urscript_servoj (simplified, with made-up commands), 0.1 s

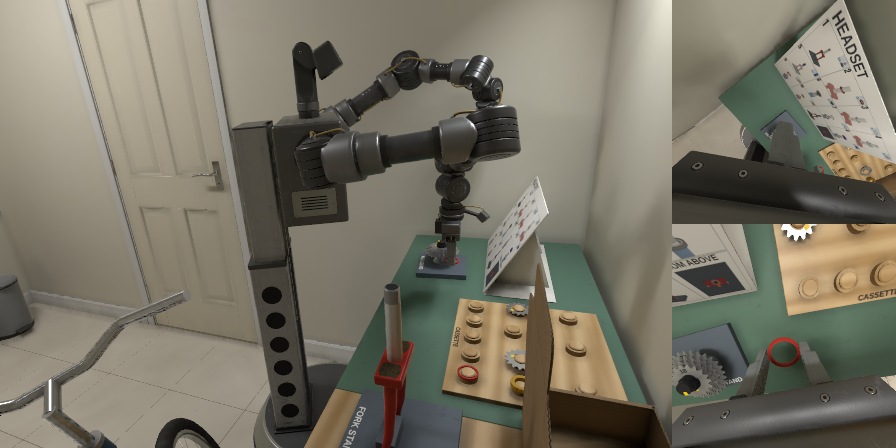R joints 99 22 -113 123 -69 -3 30, 420 -163 894, 0 -1 -100, -37 -93 1, 42. L joints 124 2 -131 63 -71 47 -16, 631 140 1124, 0 0 -100, 30 -95 0, 0. Torso joints 734. Base. Camera 79 -1183 1390, 2 94 -33, 100 -5 -8
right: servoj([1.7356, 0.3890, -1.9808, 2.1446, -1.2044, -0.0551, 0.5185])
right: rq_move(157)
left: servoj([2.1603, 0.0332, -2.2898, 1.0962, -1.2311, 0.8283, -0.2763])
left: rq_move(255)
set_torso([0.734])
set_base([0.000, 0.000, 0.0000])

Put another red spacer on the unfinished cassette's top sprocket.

right: servoj([1.7188, 0.2482, -1.9469, 2.0370, -1.2035, -0.0241, 0.5535])
right: rq_move(184)
left: servoj([2.1595, 0.0340, -2.2886, 1.0976, -1.2305, 0.8263, -0.2751])
set_base([0.000, 0.000, 0.0004])
